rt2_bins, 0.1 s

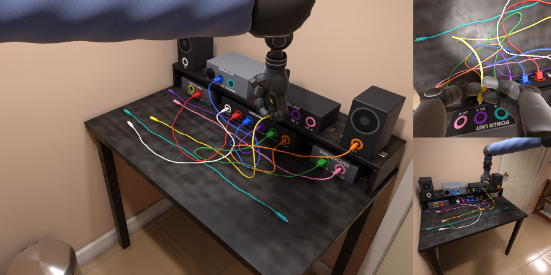R 479 -966 174, 1 -3 -100, 95 31 0, 0, tips 0 -13 159, 15 9 160, -15 11 161. Base. Camera -411 -650 775, 80 -10 -60, -12 -99 1

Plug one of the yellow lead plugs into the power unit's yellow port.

0 140 132 128 128 128 144 255 128 126 130 128 130 130 128 130 130 128 128 128
